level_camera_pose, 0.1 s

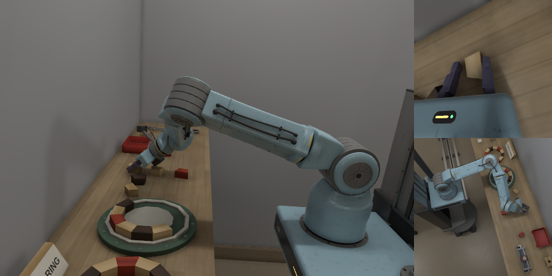R -213 439 1066, -74 64 18, 23 -1 97, 40. Camera 1315, 2 29 96, 100 -8 0
R447610516426564518523499597040

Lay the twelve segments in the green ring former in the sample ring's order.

hold
